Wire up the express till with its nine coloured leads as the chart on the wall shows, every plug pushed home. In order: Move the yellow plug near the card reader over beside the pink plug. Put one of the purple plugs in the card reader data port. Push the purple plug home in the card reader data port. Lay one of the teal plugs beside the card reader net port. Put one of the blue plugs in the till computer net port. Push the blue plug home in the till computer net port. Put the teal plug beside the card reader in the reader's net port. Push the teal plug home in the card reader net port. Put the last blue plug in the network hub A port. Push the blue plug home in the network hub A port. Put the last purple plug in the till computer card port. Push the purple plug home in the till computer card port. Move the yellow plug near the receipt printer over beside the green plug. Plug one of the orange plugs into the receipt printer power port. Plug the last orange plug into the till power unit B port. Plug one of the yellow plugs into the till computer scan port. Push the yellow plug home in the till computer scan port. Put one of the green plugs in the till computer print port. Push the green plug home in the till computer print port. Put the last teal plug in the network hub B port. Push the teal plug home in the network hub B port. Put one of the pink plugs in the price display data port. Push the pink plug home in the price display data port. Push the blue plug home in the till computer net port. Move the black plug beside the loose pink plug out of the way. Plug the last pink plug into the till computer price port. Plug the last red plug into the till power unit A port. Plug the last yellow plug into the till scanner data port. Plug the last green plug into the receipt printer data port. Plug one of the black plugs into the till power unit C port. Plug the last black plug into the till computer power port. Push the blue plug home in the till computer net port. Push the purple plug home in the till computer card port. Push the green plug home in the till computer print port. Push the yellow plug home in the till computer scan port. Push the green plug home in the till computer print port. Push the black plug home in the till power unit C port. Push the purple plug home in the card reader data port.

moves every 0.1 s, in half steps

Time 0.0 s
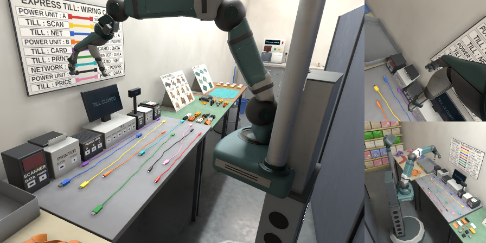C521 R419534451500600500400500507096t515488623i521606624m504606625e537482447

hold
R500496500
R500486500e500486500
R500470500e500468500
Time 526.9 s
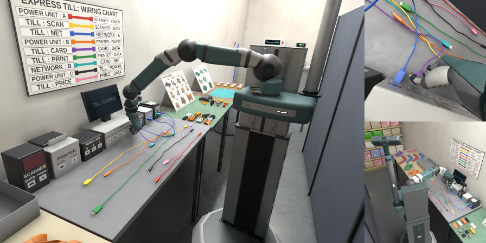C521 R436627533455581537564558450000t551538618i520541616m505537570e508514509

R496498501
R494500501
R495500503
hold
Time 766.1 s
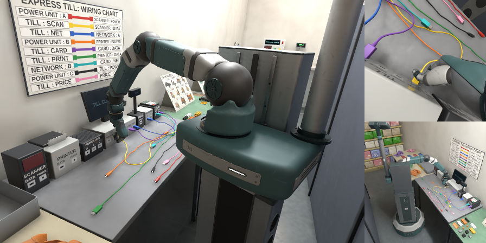C521 R422625505449580531568560458000t548552615i520543617m505537570e473510447

Rt477491506
Rt477491506i501501502
Rt477492505i501503502
Rt482499502
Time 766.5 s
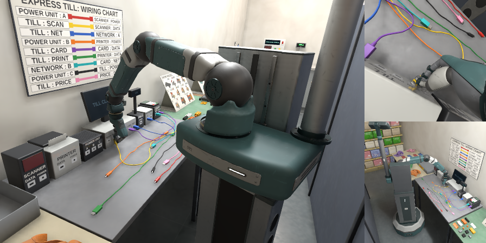C521 R422625505449580531568560458000t532545619i521543619m505537570e473510447

Rt494508498i500501500
Rt496508499i500501499
Rt496507500
Rt497505500i499499499
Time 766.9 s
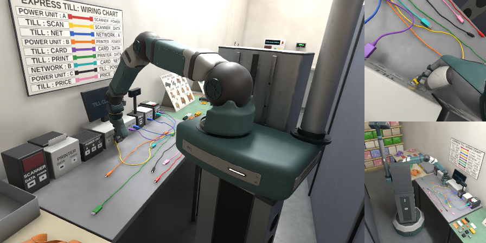C521 R422625505449580531568560458000t532549619i521545619m505537570e473510447

hold
hold
hold
Rt497503499
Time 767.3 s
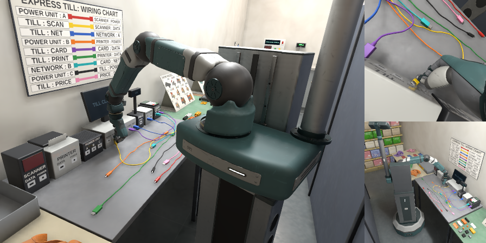C521 R422625505449580531568560458000t532550620i520546619m505537570e473510447

hold
hold
hold
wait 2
R503494497
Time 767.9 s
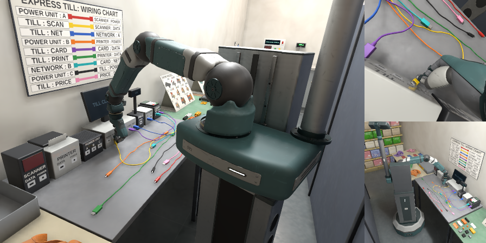C521 R422625505449580531568560458000t532550619i520546619m505537570e473510447

R511486493
R520478489
R529474483
R534470479
